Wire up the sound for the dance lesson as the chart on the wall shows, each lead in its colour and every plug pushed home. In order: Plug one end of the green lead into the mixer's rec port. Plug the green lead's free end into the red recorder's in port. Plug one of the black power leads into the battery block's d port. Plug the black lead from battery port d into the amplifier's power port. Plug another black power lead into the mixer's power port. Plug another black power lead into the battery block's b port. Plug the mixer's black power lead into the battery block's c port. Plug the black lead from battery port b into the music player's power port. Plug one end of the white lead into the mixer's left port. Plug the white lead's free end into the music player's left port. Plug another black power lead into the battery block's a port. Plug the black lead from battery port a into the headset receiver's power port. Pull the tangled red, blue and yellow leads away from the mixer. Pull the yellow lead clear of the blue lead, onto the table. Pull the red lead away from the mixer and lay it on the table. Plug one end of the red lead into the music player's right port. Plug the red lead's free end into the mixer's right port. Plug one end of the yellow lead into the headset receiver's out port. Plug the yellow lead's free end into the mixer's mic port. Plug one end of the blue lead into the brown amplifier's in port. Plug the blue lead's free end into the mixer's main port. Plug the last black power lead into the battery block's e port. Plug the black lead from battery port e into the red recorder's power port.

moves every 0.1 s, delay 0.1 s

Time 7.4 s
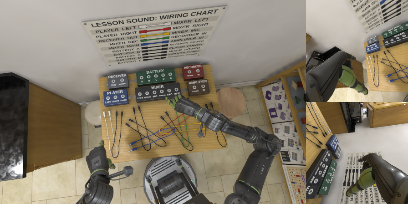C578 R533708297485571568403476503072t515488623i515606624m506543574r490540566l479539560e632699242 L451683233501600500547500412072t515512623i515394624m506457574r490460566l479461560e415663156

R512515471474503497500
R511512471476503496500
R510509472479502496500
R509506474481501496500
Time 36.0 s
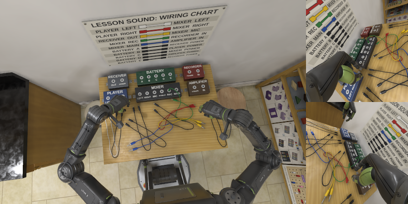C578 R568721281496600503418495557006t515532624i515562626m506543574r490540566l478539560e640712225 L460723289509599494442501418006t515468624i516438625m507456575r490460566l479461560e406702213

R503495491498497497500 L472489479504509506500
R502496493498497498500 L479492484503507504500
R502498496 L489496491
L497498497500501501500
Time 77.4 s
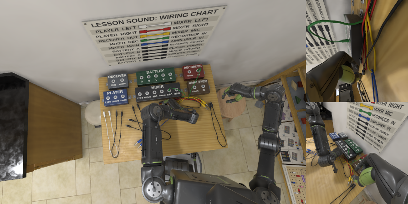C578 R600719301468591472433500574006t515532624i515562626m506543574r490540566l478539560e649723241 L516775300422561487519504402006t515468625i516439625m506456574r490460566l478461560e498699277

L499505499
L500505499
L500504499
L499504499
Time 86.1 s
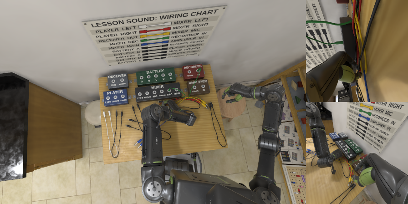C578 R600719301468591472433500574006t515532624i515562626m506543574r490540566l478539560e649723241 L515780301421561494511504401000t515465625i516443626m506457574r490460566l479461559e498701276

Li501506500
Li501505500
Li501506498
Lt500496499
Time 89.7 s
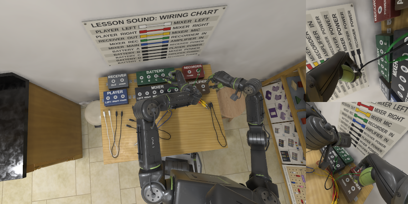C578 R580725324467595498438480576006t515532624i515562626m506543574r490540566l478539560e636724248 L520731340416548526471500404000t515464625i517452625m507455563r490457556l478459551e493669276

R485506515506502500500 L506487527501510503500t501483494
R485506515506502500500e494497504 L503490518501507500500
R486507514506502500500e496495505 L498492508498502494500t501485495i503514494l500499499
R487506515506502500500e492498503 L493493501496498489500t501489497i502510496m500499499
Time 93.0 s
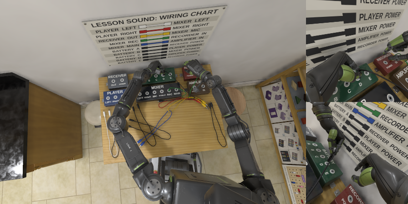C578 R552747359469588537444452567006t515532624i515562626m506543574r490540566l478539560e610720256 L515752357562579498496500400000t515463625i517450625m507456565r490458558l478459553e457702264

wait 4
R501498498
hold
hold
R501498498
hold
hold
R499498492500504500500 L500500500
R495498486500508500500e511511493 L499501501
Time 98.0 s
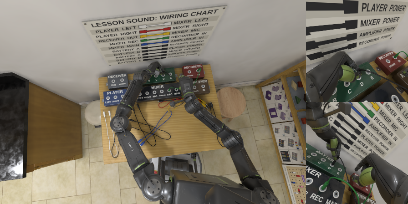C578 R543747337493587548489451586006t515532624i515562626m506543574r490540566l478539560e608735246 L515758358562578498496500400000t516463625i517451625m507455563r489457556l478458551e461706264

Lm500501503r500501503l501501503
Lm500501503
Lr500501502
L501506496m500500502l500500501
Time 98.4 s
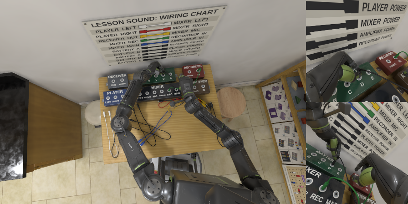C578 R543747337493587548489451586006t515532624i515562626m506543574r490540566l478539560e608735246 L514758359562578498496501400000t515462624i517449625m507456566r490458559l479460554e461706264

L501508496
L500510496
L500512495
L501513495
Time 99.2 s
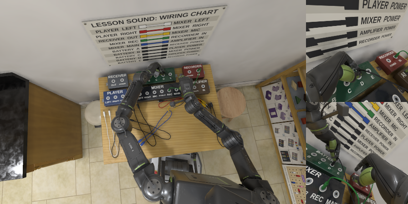C578 R543747337493587549489451586006t515532624i515562626m506543574r490540566l478539560e608735246 L514760358563578499497501400000t516462624i517450625m506456568r490459560l478460554e461707264

hold
R502494499499499500500 L501508496
R505489498e509493506 L501503496
R509486495498497501500 L501501497t500496498i501505498m500500502r500500502l501500501
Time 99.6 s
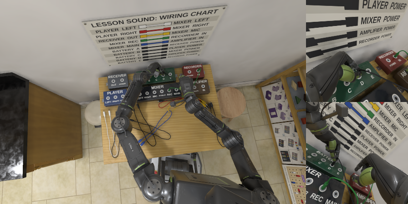C578 R543745337493588548488452587006t515532624i515562626m506543574r490540566l478539560e608734246 L514760358563578498496501400000t516462624i517449625m506456568r490459560l478460554e461707264

R513486492497496502500 L501500497t500503499i499494500m500500504r500501504l500500502
R517485490496495503500 L501499496t500509500i498486500m500500506r500501505l500500503
R520485488495494503500 L500498497t500509500i498485500r500501503l500500502
R523484486494492503500 L497493498r500500502l500500502
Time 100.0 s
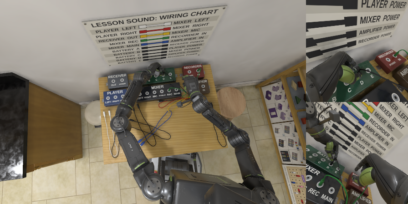C578 R549740333487590543484456588006t515532624i515562626m506543574r490540566l478539560e616732248 L515760358562579497496500400004t515468624i516441625m507456573r490460565l478460557e460707264

R525485485493491504500 L494489499i499496500
R527485484492491504500 L491485499
R527486484492491503500 L489482498t500496500i500504500l501501501
R527487484492490503500 L488479494500501501500l501501501
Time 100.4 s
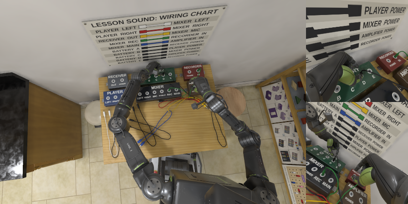C578 R559734327478593531474464590006t515532624i515562626m506543574r490540566l478539560e629730246 L511755358562579497496500400012t515472624i515434625m507456574r490460566l478460558e458705263

R528488484492490503500e530486496 L487477489500503501500t500499500i500501500
R528488485491490503500 L480475481500505502500t500495499i501505499m500500499r500500499l500500499
R527488484491491503500 L472473473501507503500t500499500i500502500m499500500r501500500l501500500e473484483
R527489484491491502500 L463473465501509504500t500494499i501506499m500500498r500500499l500500499
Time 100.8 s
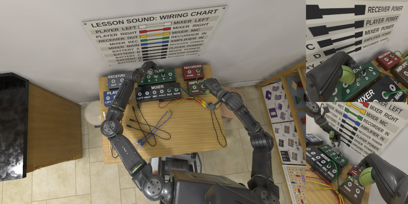C578 R570729320471594515463474589006t515532624i515562626m506543574r490540566l478539560e642725244 L503745352559580494490500400004t516467624i516439625m507456574r490460565l479461559e451700259

R527489484492490502500 L457473461500511504500t499503501i499498501m500500501r500500501l500500501
R527490484491490502500 L455474459500512504500t499502501m500500501
R527491485491491502500 L456475458501512505500
R527491485491491501500 L455476457501512505500
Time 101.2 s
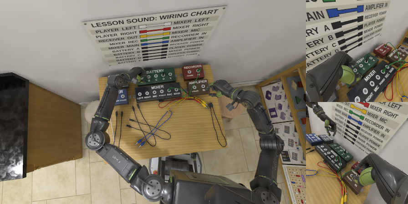C578 R582725312467594498451484586006t515532624i515562626m506543574r490540566l478539560e651721241 L484735335553584487475500403006t515468624i515438626m506456574r490460566l478461559e437694246

R526491485491490501500 L455477458501512504500
R524492486492491501500 L454478458501512504500
R522493487493492500500 L454479458501512504500
R519494488494493500500 L459481461501512504500
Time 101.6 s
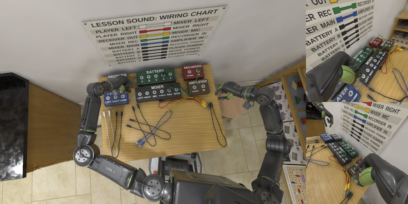C578 R592722305467593482440493580006t515532624i515562626m506543574r490540566l478539560e657717239 L464726316544588481459501409006t515468625i515438626m506456575r490460566l478461560e428689231

R516495490495495500500 L464483465501510504500
R513496492495496500500 L472487473501508503500
R510497494496496500500 L479491480500506502500
R506498497 L490494489
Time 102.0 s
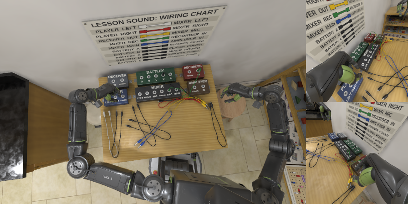C578 R598719301468591473434499575006t515532624i515562626m506543574r490540566l478539560e659714239 L449720303536591478447500415006t515468625i515438626m506456575r490460566l478461560e424686221

L498497496500501500500
hold
hold
R501499498
hold
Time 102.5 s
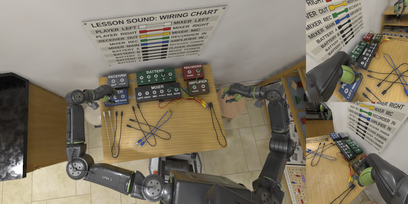C578 R599719301469591472433500574006t515532624i515562626m506543574r490540566l478539560e659714239 L448719301536591477446500416006t515468625i515438626m506456575r490460566l478461560e423685219

L505500499501502501500t500494500i501506500
L514503499503504503500
L524507500505507506500t500494500i501507500
L532510500506510509500t500495500i500506500
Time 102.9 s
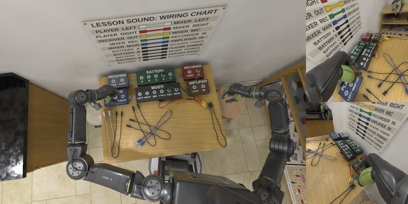C578 R599719301469591472433500574006t515532624i515562626m506543574r490540566l478539560e659714239 L451720301532592478443500418000t515463625i516443626m506456575r490460566l478461560e423685219

L540512500508512510500t500495500i500506500
L547515500510514510500t500498499i500503499
L549517500511515510500t501493498i502508498m500500498r500500498l501500499e503502511
L550518500512515510500t501494498i501506498m500500497r500500497l501500497e504502515
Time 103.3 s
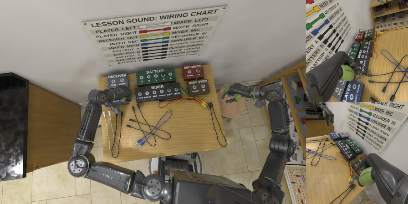C578 R599719301469591472433500574006t515532624i515562626m506543574r490540566l478539560e659714239 L468727302513598486428500431000t515461625i517449626m506456575r490460566l478461560e424686222

L549518500513515509500m500500497r500500497
L548520499514515509500m500500497r500500497l500500498
L548521499514515508500m500500497l500499498
L548521499514515507500r500499498
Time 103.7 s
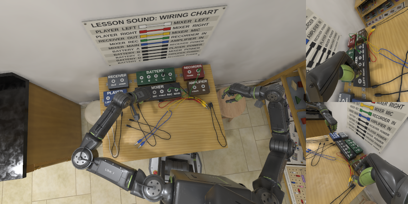C578 R599719301469591472433500574006t515532624i515562626m506543574r490540566l478539560e659714239 L489737304497600504414500449000t515460625i517449626m506456570r490460563l479460556e426688228

L547522499514515506500i501505498m500500498
L546523499515515505500t500495498r500499499
L546525499515515504500e515513523
L544527499515514503500i501504499
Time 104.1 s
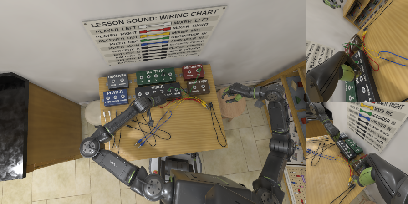C578 R599719301469591472433500574006t515532624i515562626m506543574r490540566l478539560e659714239 L509747305491596526405500469000t515459624i517448625m506456568r490459561l479459555e432694238

L539527499514513502500t501496499
L533526498511511501500
L524523499508508501500
L516520499506505501500
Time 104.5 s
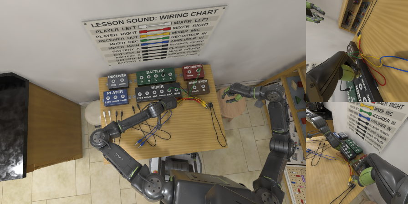C578 R599719301469591472433500574006t515532624i515562626m506543574r490540566l478539560e659714239 L525759306494589544401500487000t515459624i517448626m506456568r490459561l479459555e439701246

L510516499504503500500t500496498
L506513499503502500500
L502509499
hold
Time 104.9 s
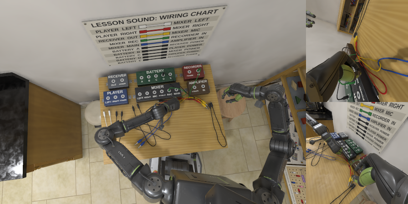C578 R599719301469591472433500574006t515532624i515562626m506543574r490540566l478539560e659714239 L529766307495587550400499492000t515460624i517448626m506456568r490459561l479459555e442706248

hold
Lt500496499
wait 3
L499499500i501503499
hold
Lt500497499
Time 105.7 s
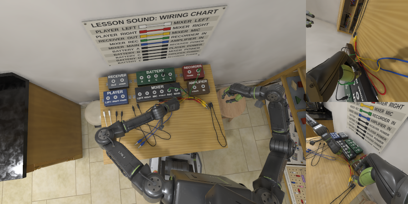C578 R599719301469591472433500574006t515532624i515562626m506543574r490540566l478539560e659714239 L529766307495587550400500492000t515460624i517448626m506456568r490459561l479459555e442707248

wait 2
L500500500
L500502502
L500503503
L500503503
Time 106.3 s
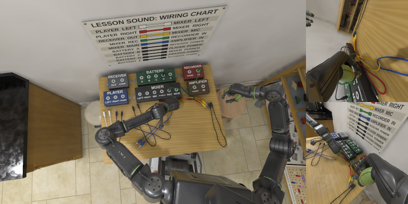C578 R599719301469591472433500574006t515532624i515562626m506543574r490540566l478539560e659714239 L529767308495587550400500492000t515460624i518448626m506456568r490459561l479459555e442707248

L500502503
L500502503
L500503503
L500503503
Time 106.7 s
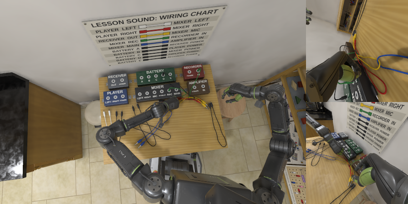C578 R599719301469591472433500574006t515532624i515562626m506543574r490540566l478539560e659714239 L529769310495587550400500491000t515460624i518448626m506456568r490459561l479459555e443708249

L500503503
L499502504
L499502504
L500502503
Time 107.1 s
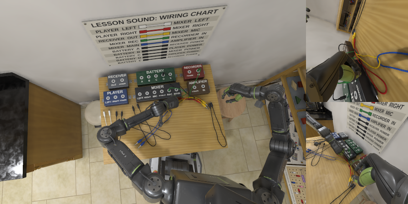C578 R599719301469591472433500574006t515532624i515562626m506543574r490540566l478539560e659714239 L528770312495587550400500491000t515460624i518448626m506456568r490459561l479459555e444708250

L500503503
L500503503
L500504501
L500504500
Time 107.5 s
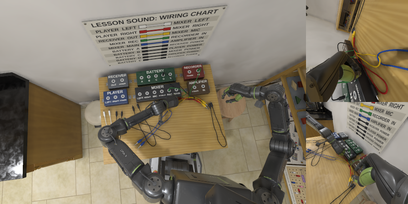C578 R599719301469591472433500574006t515532624i515562626m506543574r490540566l478539560e659714239 L528772313495587550400500491000t515460624i518448626m506456568r490459561l479459555e445709250

L500504500
L500504500
L500505500
L500505500
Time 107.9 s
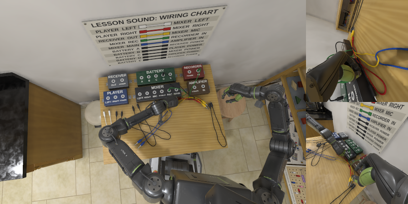C578 R599719301469591472433500574006t515532624i515562626m506543574r490540566l478539560e659714239 L528774314495587550400500491000t515460624i518448626m506456568r490459561l479459555e446710251

L500505500
L500505500
L500504499
L500504499t501495498i500505498
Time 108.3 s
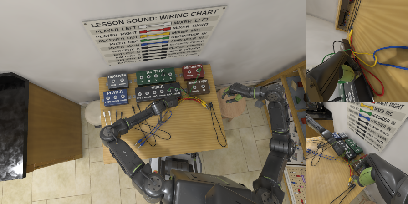C578 R599719301469591472433500574006t515532624i515562626m506543574r490540566l478539560e659714239 L528777314495587550400500491000t515460624i518448626m506456568r490459561l479459555e446711251

L500504499t501493498i500508497m500500499r500499499l500500499
L500505499t501492498m500500498r500499498l500500498
L500504499m500500497r500499497
L500499499l500500498
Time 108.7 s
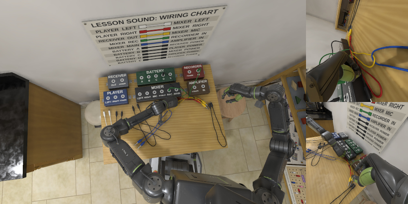C578 R599719301469591472433500574006t515532624i515562626m506543574r490540566l478539560e659714239 L528779314496587550400500491000t514459624i517449625m506456567r490458560l479459554e447712251

hold
Li501508497l500499499
Lt501492498
hold
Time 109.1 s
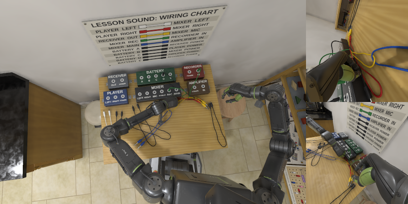C578 R599719301469591472433500574006t515532624i515562626m506543574r490540566l478539560e659714239 L528779314495587550400500491000t514459624i517449625m506456565r490458558l478459552e447712251

Lm500499499
Lt501493498i501507498
L500501498t501495499i501505499m500500501l501501501
R500498499 L500503494i501506498m500501502r500501501l501501502
R500497499 L501503489m500501503r500501502
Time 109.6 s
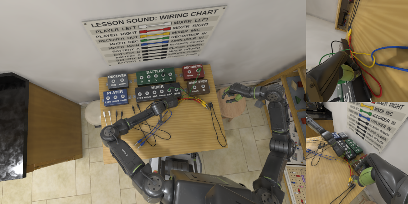C578 R599719301469591472433500574006t515532624i515562626m506543574r490540566l478539560e659714239 L528779314495587550400500491000t514459624i517449626m506455564r490458558l478459552e447712251

R500496499 L501503484t502494498i501506498
R500496499 L501503481t502491498i501507498
R500496498 L501503480499500499500t502490497i501508497r499500500
R500496498 L501503483t502489497m500499499r499499499l500500499
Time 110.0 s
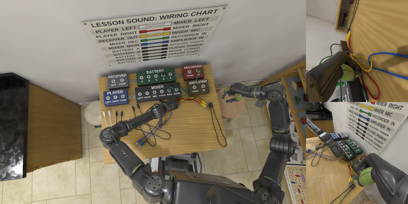C578 R599718301469591472433500574006t515532624i515562626m506543574r490540566l478539560e659713239 L529779309496586550400500491000t513460625i517450625m506456567r490459560l479460554e445713248

R500497499 L501503486i502510497m500499498r500499498
R500497499 L500503491r500499498l500499499
R500496499 L500503494m500500498l500499499
R500496499 L499500498
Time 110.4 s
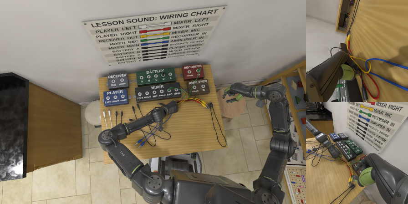C578 R599717301469591472433500574006t515532624i515562626m506543574r490540566l478539560e659713239 L529779305497586550400501491000t513459625i517449625m506455566r490458558l478459553e444714246

R500496499 L499497502
R500495499 L499489504
R500495499 L499480504
R500496499 L496475501t502492497i500507497m500500501
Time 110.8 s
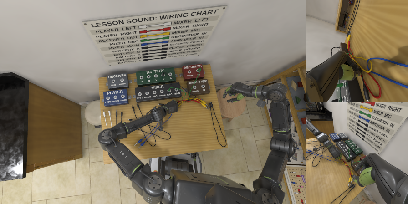C578 R600716301469591472433500574006t515532624i515562626m506543574r490540566l478539560e659712240 L529778306496587549400500491000t514459625i518450625m506455564r490458558l478459552e444713247

R500496499 L491475497499499500500t501499499i499499500m500501505r500502503l500500502
L482473494497497500500t501506499i498488501m500500506r500501503l501502505
R499500498 L471471492495495500500t501507499m500500506r500502507l500501504
R499502498 L461468489493493499500i499491500m500500506r500501505
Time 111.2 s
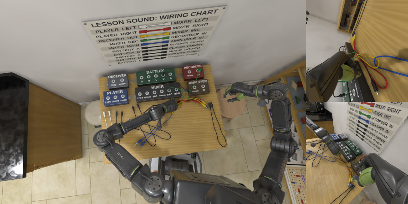C578 R600714301469591472433500574006t515532624i515562626m506543574r490540566l478539560e659711240 L525767305495588548401500489000t514461625i516448626m506456569r490459560l478459555e439706245

R500503498 L454466487491492499500m500501504r500500504l500500502
R501502499 L449464486490492499500m500500502r500500502
R501502499 L447465485490492498500
R500502499 L447467486490491498500l500500501
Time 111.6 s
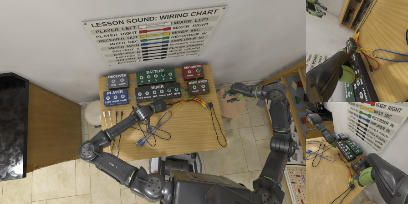C578 R599716301469591472433500574006t515532624i515562626m506543574r490540566l478539560e659712240 L505753299492593536402500478005t515467624i516439626m506456574r490460566l478460558e428694231

R500502499 L447468486490491498500
R501502499 L446468485490491498500l501501501
R501503499 L445468486490491497500
R501502499 L445469486490491497500
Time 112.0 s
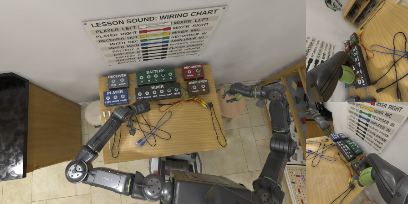C578 R599717301469591472433500574006t515532624i515562626m506543574r490540566l478539560e659713240 L482739292492597522406500465005t515468624i516439626m506456575r490460566l478460559e422684213

R501502499 L445470485491491497500
R501502499 L448472486491491496500
R501502499 L454475487492492496500e499500485
R501501499 L461479490493494497500
